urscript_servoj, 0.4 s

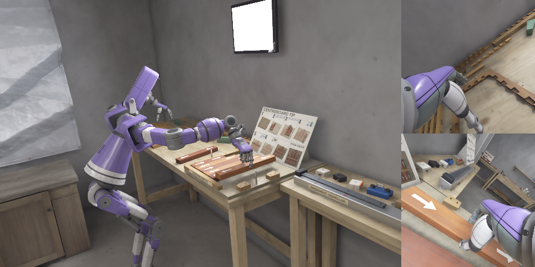R joints 136 83 -98 74 54 -89 79, 440 -678 81, 0 0 -100, 0 -100 0, 26, tips 15 18 124, 15 74 125, 6 45 62, -10 43 55. L joints 137 90 -81 126 82 -80 37, 438 342 152, 0 0 -100, -100 0 0, 96, tips 15 12 123, 21 -106 124, 4 -106 125, -13 -107 122. Torso joints 351. Base. Camera -442 -1888 703, 45 85 -28, 87 -49 -10
servoj([2.3741, 1.4416, -1.7159, 1.2834, 0.9349, -1.5584, 1.3754]) # right
rq_move(185) # right
set_thumb([0.015, 0.018, 0.124]) # right
set_index([0.015, 0.074, 0.125]) # right
set_middle([0.006, 0.045, 0.062]) # right
set_ring([-0.010, 0.043, 0.055]) # right
servoj([2.3861, 1.5724, -1.4113, 2.2051, 1.4364, -1.3880, 0.6452]) # left
rq_move(0) # left
set_thumb([0.015, 0.012, 0.123]) # left
set_index([0.021, -0.106, 0.124]) # left
set_middle([0.004, -0.106, 0.125]) # left
set_ring([-0.013, -0.107, 0.122]) # left
set_torso([0.351])
set_base([0.000, 0.000, 0.0000])

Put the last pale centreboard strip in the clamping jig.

servoj([2.3519, 1.4485, -1.7198, 1.2858, 0.9463, -1.5315, 1.3897]) # right
rq_move(225) # right
set_thumb([0.017, 0.043, 0.118]) # right
set_index([0.018, 0.050, 0.119]) # right
set_middle([0.006, 0.044, 0.063]) # right
